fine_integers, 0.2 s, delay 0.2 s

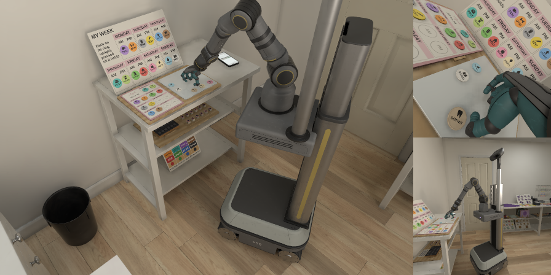R 490 -69 32, 0 0 -100, 97 -23 0, 26, tips 13 13 91, 13 66 92, 5 36 62. Base. Camera -86 1085 877, 29 -67 -68, -92 -39 -1
49034,-6908,3209,24586,19513,28,2558,1338,1287,9084,1327,6562,9153,543,3648,6197,0,0,0

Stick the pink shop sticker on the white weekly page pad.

42090,-13967,2361,23467,20988,39,2548,1250,1250,9091,1320,6549,9208,545,3649,6208,1,-2,3
